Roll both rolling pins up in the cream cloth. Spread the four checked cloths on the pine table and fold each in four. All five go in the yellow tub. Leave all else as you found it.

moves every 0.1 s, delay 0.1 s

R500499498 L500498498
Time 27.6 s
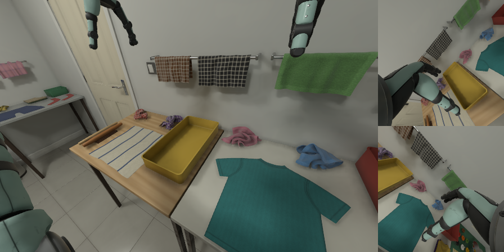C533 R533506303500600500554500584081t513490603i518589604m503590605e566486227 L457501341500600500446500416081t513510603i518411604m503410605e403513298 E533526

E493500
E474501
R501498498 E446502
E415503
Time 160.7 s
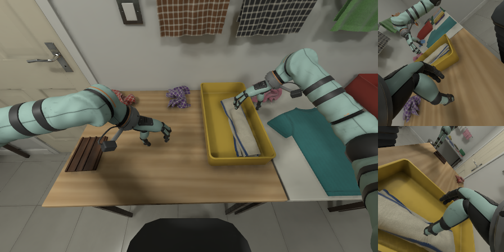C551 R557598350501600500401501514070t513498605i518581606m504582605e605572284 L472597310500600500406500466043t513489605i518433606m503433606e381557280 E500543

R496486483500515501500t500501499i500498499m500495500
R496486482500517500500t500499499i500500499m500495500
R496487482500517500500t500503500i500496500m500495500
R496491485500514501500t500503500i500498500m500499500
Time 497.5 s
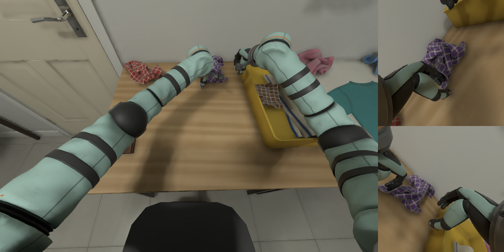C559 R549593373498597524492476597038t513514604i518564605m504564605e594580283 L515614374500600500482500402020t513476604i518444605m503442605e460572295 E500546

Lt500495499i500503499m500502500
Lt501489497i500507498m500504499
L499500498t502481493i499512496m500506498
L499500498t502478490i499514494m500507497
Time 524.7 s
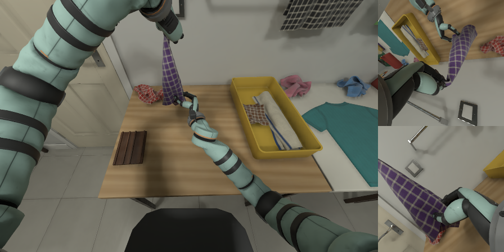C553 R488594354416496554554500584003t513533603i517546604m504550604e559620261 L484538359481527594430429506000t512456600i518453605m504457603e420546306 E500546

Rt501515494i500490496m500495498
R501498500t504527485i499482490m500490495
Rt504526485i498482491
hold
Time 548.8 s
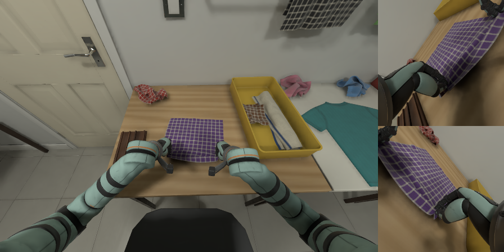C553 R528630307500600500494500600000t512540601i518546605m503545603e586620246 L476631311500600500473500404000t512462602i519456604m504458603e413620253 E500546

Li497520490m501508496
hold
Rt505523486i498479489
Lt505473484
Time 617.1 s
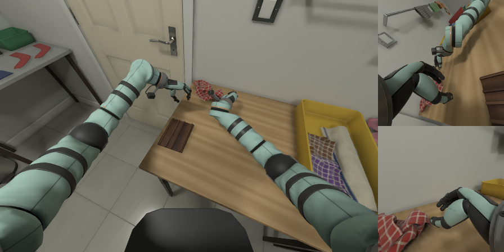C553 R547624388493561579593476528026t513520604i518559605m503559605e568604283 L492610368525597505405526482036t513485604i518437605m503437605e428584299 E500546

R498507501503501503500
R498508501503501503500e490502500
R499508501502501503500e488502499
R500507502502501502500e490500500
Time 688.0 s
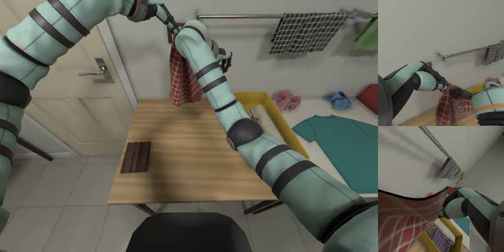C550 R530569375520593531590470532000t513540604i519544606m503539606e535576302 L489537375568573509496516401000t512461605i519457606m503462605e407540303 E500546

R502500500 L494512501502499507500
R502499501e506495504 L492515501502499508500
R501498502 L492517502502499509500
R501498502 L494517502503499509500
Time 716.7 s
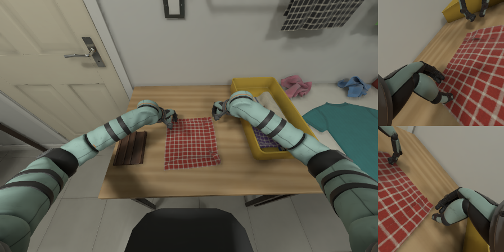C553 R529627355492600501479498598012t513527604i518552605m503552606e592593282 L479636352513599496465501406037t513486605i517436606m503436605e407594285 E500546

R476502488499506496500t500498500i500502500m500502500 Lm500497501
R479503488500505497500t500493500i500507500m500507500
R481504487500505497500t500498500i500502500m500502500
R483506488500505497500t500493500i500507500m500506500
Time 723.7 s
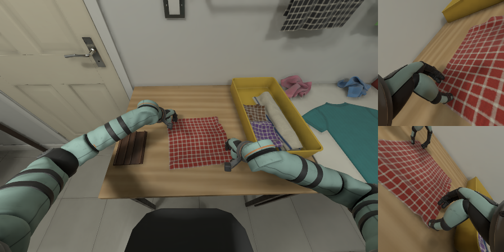C553 R539628306501600495491505599042t513513604i518567605m503567605e609597261 L479636352513599496465501406037t512486605i517436606m503436605e407594286 E500546

R499503487 Lt501500500
R499505492
R500507496
R500509498
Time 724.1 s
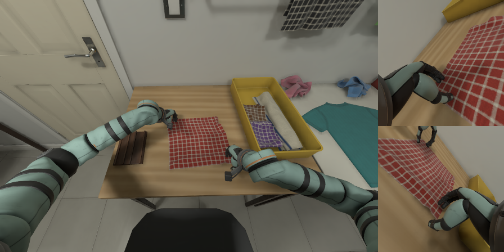C553 R538630301501600494491506599042t513512604i518567605m503567605e610599257 L479636353513599496465501406037t513486605i517436606m504436605e407594286 E500546

R500510499
R500509499
R500506499
R500503499
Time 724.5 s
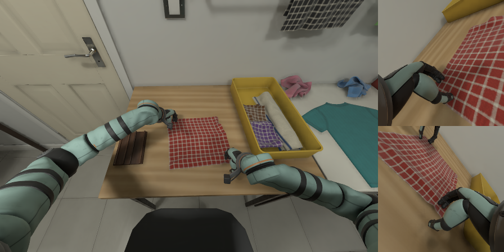C553 R538635300501600494491506599042t513512604i518567605m503567605e610600255 L479636353513599496465501406037t513486605i517436606m504436605e407594286 E500546

Lm500496503
Lt499500500
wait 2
L500503499
hold
R499500500
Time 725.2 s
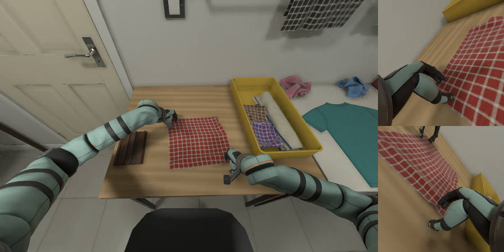C553 R538635300501600494491506599042t513512604i518567605m503567605e610600254 L479636353513599496465501406037t512486605i517436606m504436606e407594286 E500546

L499502499m500495501
hold
R500499499
R499500498 L500502499
R498500497
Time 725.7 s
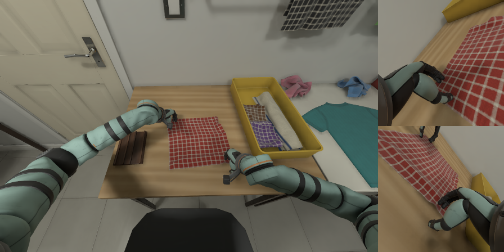C553 R538636300501600494491506599042t513512604i518567605m503567605e610601254 L479636352513599496465501406037t512486605i517436606m504436606e407594286 E500546

R498499495 Lm499496501
R497499493
R496500492
R496500491
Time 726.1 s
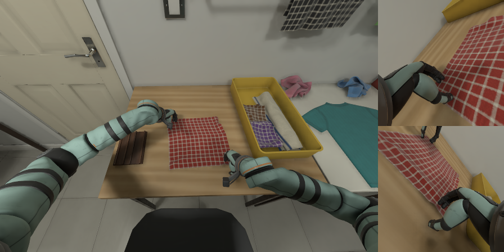C553 R537636298501600494491506599042t513512604i518567605m503567605e609602253 L479636352513599496465501406037t512486605i517436606m503436605e407594286 E500546

R496499491
R496500492i500499500 L499502499
R496500492
R496500493m500499500
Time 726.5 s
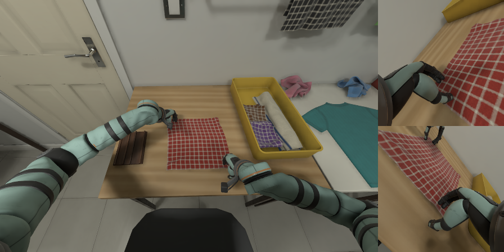C553 R536636295501600494491506599042t513512604i518567605m503567605e608604251 L479636352513599496465501406037t512486605i517436606m503436605e407594286 E500546

R497500495
R499500498
hold
hold
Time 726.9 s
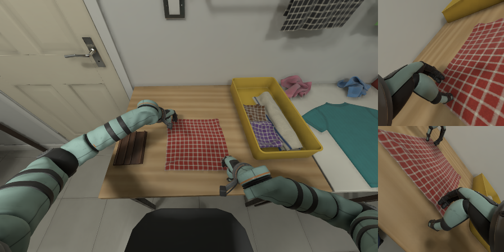C553 R535636293501600494491506599042t513512604i518567605m503566605e607605251 L479636352513599496465501406037t512486605i517436606m503435605e407594286 E500546

R500497499m500500501 L500498499
R496492500500498500500e493507497 L500493499t500501500i500499500m500495501
R486486502502496502500e458543461 L500487499
R496487501501499501500e423563425 L499483496t500502500i500498500m500500499
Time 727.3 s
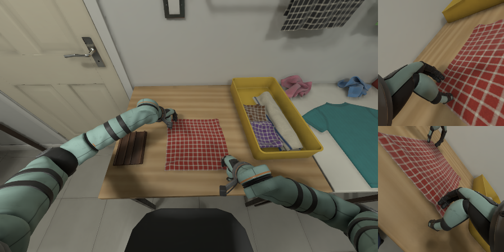C553 R533634293500600495488505599042t513512604i518566605m503567606e605606249 L479635352513599495465500406040t512486605i517436606m503432606e407594285 E500546

R508492499500503499500m500500499e403550421 L499483486501498501500m500502499
R508495499500503498500e410526445 L500486475501496503500
R505495502501502498500e448508478 L501488464501494504500
R502495505502502498500e486502500 L502490456501493504500
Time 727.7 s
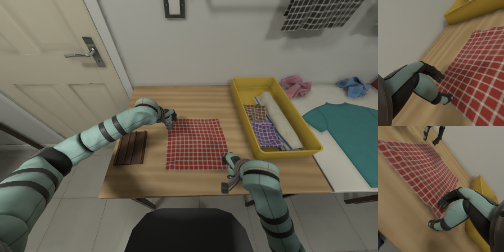C553 R535630294499600494490506599041t513512604i518566605m503566605e569627222 L479628345510599497469501405041t512487605i517434606m503433605e405592286 E500546

R502496506502502499500e504500508 L503493454500493504500
R501496505502501500500e509500509 L503496455500493504500
R500497504e511499508 L503498458500494504500
R500499503502501500500e510499506 L502500462500495503500
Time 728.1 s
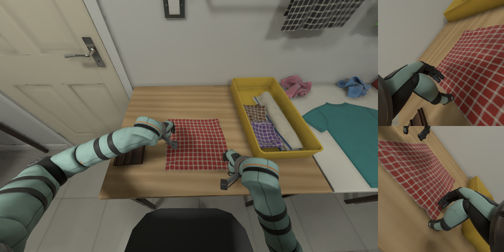C553 R535629297500600497492503600042t513512604i518566605m503566605e567627223 L479626325505600500479501402041t512487605i517434606m503433605e402596280 E500546

R500499502e508499504 L502502465500495502500
R499500502501500500500e505500503 L502505465499495502500
R499501503502500500500 L502507466500495502500
R499501502 L502508468500495502500
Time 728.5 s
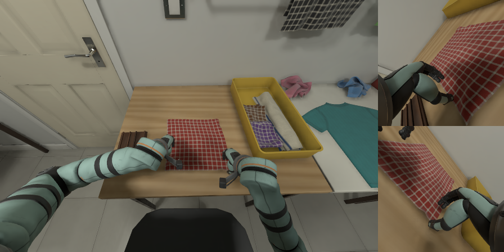C553 R535630298500600499493501600042t513512604i518566605m503566605e570627225 L480628310502600500487501401041t512487605i517434606m503433605e404603275 E500546

R499501501501501500500 L502507474499496502500
L502506482
R500500500 L501503490500499501500
hold
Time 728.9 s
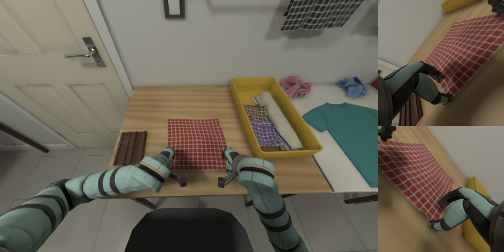C553 R534630299501600500494500600042t513512604i518566605m503566605e571627225 L480631300500600500492500400041t512487605i517434606m503433605e408610268 E500546

hold
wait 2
L500499499
R500499498 L500500500
hold
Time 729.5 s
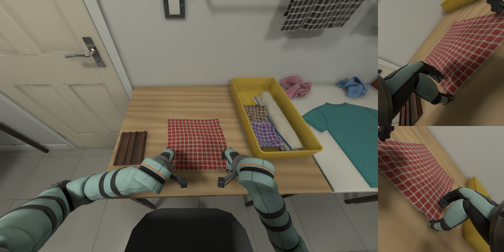C553 R534631299501600500494500600042t513512604i518566605m503566605e571627225 L480631300499600500492500400041t512487605i517434606m503433605e408611268 E500546

hold
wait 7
R501500499 L500500499
R501503499 L500502499
R500505499 L500504499
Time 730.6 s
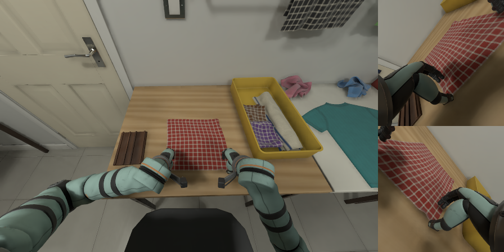C553 R534631299501600500494500600042t513512604i518566605m503566605e572627225 L480632300499600500492500400041t512487605i517434606m503433605e408611268 E500546

R500506499 L500505498
R500507499 L499505498
R500507498 L499505499
R500506498 L500504499e497496503
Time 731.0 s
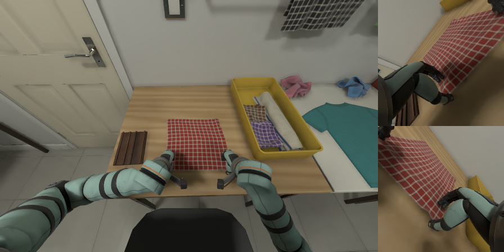C553 R534635299501600500494500600042t513512604i518566605m503566605e574626223 L480635300499600500492500400041t512487605i517434606m503433605e407610267 E500546

R500504499 L500502499e497497503
L500500500
hold
hold
L500499499
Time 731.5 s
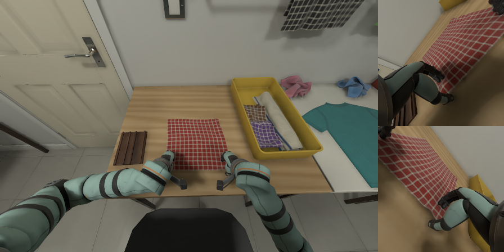C553 R534636299501600500494500600041t513512604i518566605m503566605e576626223 L480636300499600500492500400041t512487605i517434606m503433605e406609268 E500546

R500499499
R500500499t500502500i500498500m500498500 L500500499t500499500i500501500m500502500
R500500500t500505500i500497500m500499500 L500501500t501495500i500504500
R500500501t500502500i500498500m500498500 L500501500t500498500i500503500m500502500
R500500501t500504500i500497500 L500501500t500496500i500503500
R500500501t501512498i500492499m500496499 L500501501t501490498i500508498m500504499
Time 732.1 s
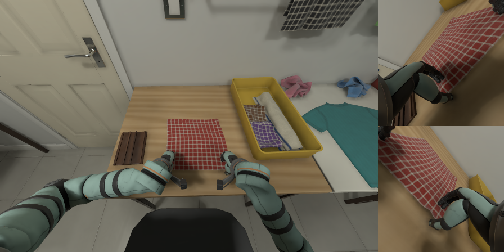C553 R534636299501600500494500600037t513515604i518565605m503565605e576626223 L480637300499600500492500400037t513485605i517436606m503435605e406609268 E500546

R500500501t502523494i500485497m500493498 L500501501t500497500i500503500m500505500
R500500501t503532488i499478494m500488497 L500501501t500493499i500506499m500503500
R500500501t503526489i499481494m500488497 L500500501t501485496i500510498m500505499
R500500501t501515494m500490498 L500501501t502473491i500517495m500509498
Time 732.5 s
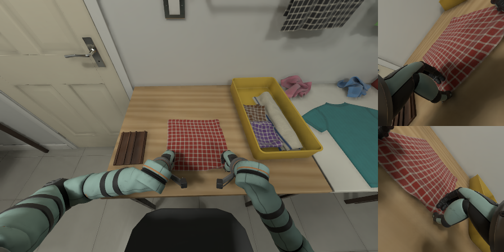C553 R534637300501600500494500600007t514535600i517551603m503558603e576626224 L480637301499600500492500400028t513480604i517441605m503439605e406609269 E500546

R500500501t501508498i500491498m500495500 L500501501t503472488i500519493m501511497
R500499501t501506498i501492498 L500500501t502480491i499514495m501510498
R500500502t500505499m501495500 Lt502486494i499512496
Rt500505499i500492498 L500500501m500504499
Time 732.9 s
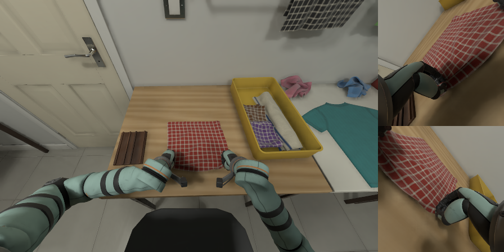C553 R534637301501600500494500600000t514538600i517549603m503553603e575626224 L480637302499600500492500400000t514461599i518452602m504449602e406609269 E500546

R501500501t500504499i499493498 L500501502i500513496m500503500
R501501502t500507498i499492498m500495499 L500502502t502488494
R500501502t501510496i500490496m500494498 L500502502t502488495m500503500
R500500502t501513494i500489495m500493497 Lt503484493i499515494m500504499
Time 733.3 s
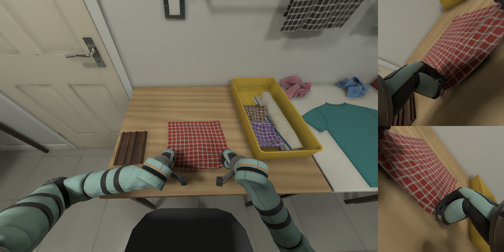C553 R534637302501600500494500600000t514537601i517548604m504551604e575626226 L480637303500600501492501400000t513462600i518452604m504453602e406608270 E500546

R501500502t502517491i499487494m500492497 L500501501t503483492i499516494m500505499
R501500502t503518490i499487494 L500501501t503480490i498518492m500506498
Rt503520489i500485493m500492497 L500501501t503479488i497519491m500507497
R501500501 L501501501t502478487
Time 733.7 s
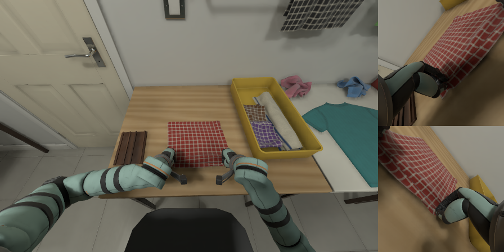C553 R534637303501600500494500600000t512539600i514545603m503547603e575626226 L480637303500600501492501400000t515461601i522455604m504453603e406608270 E500546

Rt504521488i502483492m501492497 Li496519491m500508497
Rt505521488i501483492 Li498520490
hold
Rt504522487i500483491m500491496 Lt505478487i499522489
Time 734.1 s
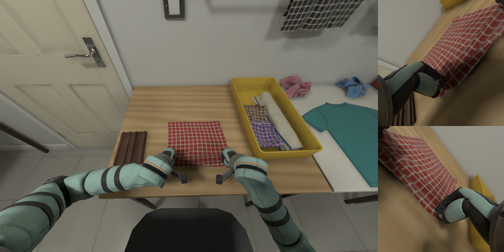C553 R534637303500600500494500600000t512540600i516545603m503546604e575626227 L480637304500600501492501400000t512460600i517453605m504454603e406608270 E500546

Rt504522487i499483491 Lm501508496
Lt505477487
R500501499
Rm501491496
L499502499m500509496
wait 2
R500500499 L499501499
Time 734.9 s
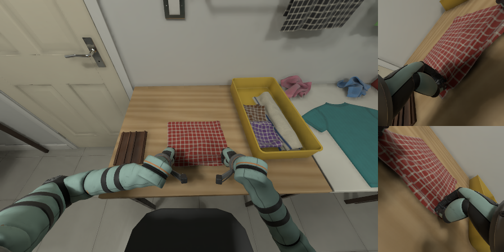C553 R534637303501600500494500600000t512542600i517544604m502545604e575626226 L480637304500600501492501400000t512461601i518453605m504454604e406608270 E500546

R500499499 L499500499t505476486
R501498500i499482491 L499499499
R501497500t505520488 L499498499
R500495499 L500496499i498523488
R500494499t505521488m502491495 L500494499
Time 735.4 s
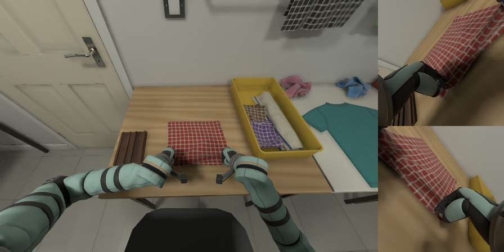C553 R534636303501600500494500600000t512542600i517543604m502545604e575626226 L480636304499600500492500400000t512461601i518453605m504453604e406608270 E500546

R500493499 L500492498
R500491499 L500492498m500510495
R499490499t505521487i498482490m501490495 L500490499
R499489499 L500489500
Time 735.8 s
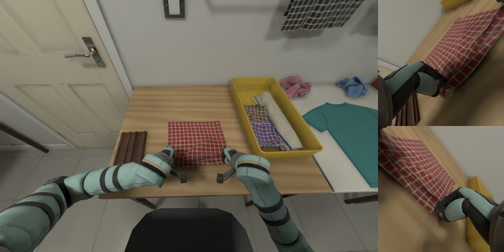C553 R535634303501600500494500600000t512543600i518543604m504545604e573626227 L480634303499600500492500400000t512460601i519454605m505453605e406608270 E500546

R500487499e498500507 L500487500
R500488499e501500508 L500488499
R500493499 L500493499
R500497499 L500497499
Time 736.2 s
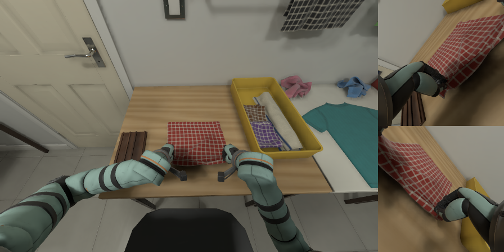C553 R534629303501600500494500600000t513543601i519543604m505545605e571627229 L480629304499600500492500400000t513460601i519454606m505453605e408609270 E500546

hold
hold
hold
hold
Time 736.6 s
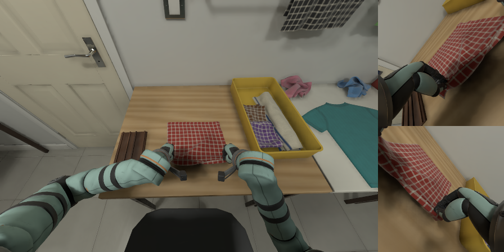C553 R534629303501600500494500600000t513543601i519543604m505545605e571627230 L480629304499600500492500400000t512460601i519454605m505453605e408609270 E500546

hold
hold
hold
hold
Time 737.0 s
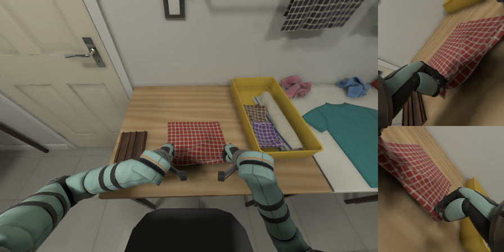C553 R534629303501600500494500600000t513543601i519543604m505545605e571627230 L480629304499600500492500400000t512460601i519454605m505453605e408609270 E500546

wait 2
R500498500
R500495502499500500500e497501507 L500495502499500500500
R499492504497500500500e492501515 L500491505497499500500
R498489507495500500500e488500522 L500489508495498500500
R498487510494500500500e485499526 L499488510494498500500
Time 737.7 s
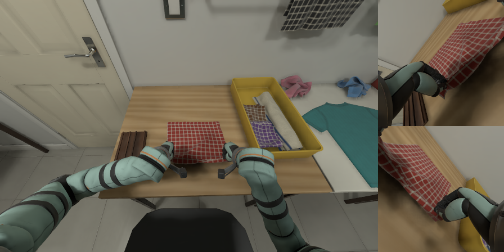C553 R534627304500600498494502600000t513543601i519543604m505545605e569627233 L480627305499600498493498400000t512460601i519454605m505453605e409609271 E500546

R498488511495500500500e486497526 L499488511495498500500
R498490512495500499500e489496525 L499489512495499501500
R499492513496500499500e493495524 L499491513496500501500
R499492514497500500500e497494523 L499493514497500500500
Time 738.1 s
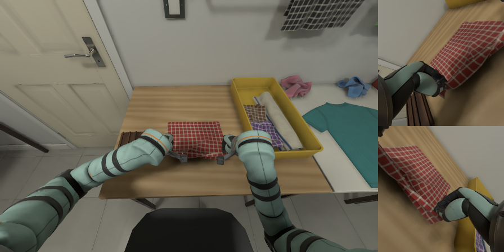C553 R534623308501600490494510599000t513543601i519543604m505545605e563626244 L480623309499600490496490401000t512460601i519454605m505453605e413607276 E500546

R499493514497500500500e501493524 L499494515497500500500
R498494514497500500500e504492523 L499494516497500500500
R499496515497500500500e507491523 L498495516497500500500
R499496515497500500500e510490522 L498496515497500500500
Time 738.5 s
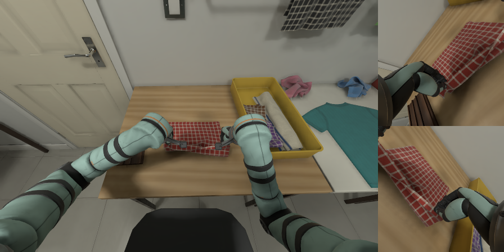C553 R533620315501599484494516599000t513543601i519543604m505545605e563623254 L479620317499599484496484401000t512460601i519454605m505453605e414604280 E500546

R499498514497500499500e512489522 L499498516497500500500
R498499514496500500500e514488522 L499499516496500500500
R499500514496500500500e515486522 L498500516496499500500
R499500514496500500500e515485520 L498501516496499500500
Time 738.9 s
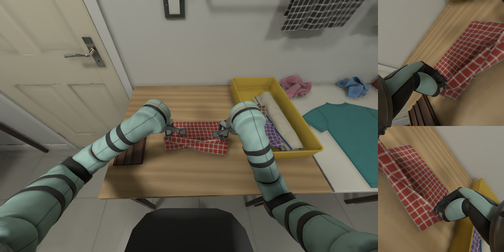C553 R532620322502598478494522597000t513543601i519543604m505545605e567618264 L478620324499597478495478403000t512460601i519454605m505453605e415601283 E500546

R499501514496500500500e513485519 L499502515496500500500
R499501513496500500500e512485519 L499502515496500500500
R499502513496500500500e510486517 L499502514496500500500
R499504513496500500500e503490513 L498504514497500501500
